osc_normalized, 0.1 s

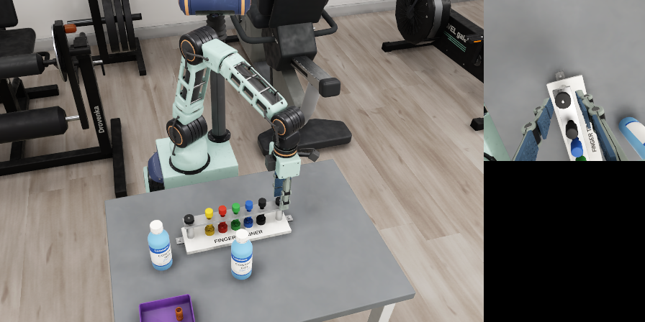R 409 213 1007, 0 0 -100, 100 1 0, 45. Base. Camera 1325 -161 2034, -72 20 -67, 26 97 1

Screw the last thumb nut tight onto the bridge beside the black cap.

[0.001, 0.000, 0.025, 0.000, 0.000, 0.000, 0.34, 0.000, 0.000, 0.000]
